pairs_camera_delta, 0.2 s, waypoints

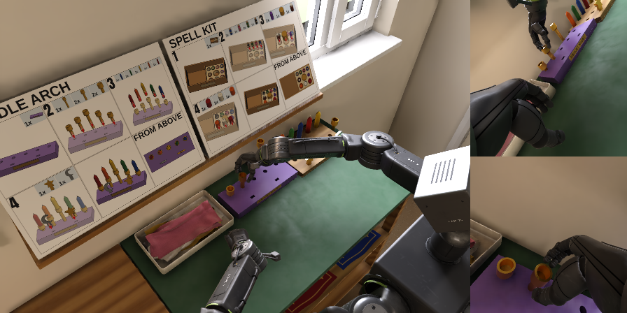R 30 63 1329, -22 78 59, -58 -59 56, 42, tips 12 12 105, 20 67 106, 5 67 106, -8 34 55, -18 33 50. L 19 274 1157, -4 57 82, 23 81 -55, 38, tips 13 -14 105, 18 -64 105, 3 -64 105, -10 -65 102, -23 -67 92. Base. Camera 1091, 0 -70 -72

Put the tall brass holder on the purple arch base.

R: position x=-1 y=-9 z=-11 grip=+2 thumb thumb_x=+0 thumb_y=+0 thumb_z=+0 index index_x=+0 index_y=+0 index_z=+0 middle middle_x=+0 middle_y=+1 middle_z=+0 little little_x=+0 little_y=+0 little_z=+0 | L: position x=+0 y=+0 z=+0 grip=+1 thumb thumb_x=+0 thumb_y=+0 thumb_z=+0 index index_x=+0 index_y=+0 index_z=+0 middle middle_x=+0 middle_y=+0 middle_z=+0 ring ring_x=+0 ring_y=+1 ring_z=+0 little little_x=+0 little_y=+0 little_z=+0 | base forward=+0 left=+0 turn_left=+0.0
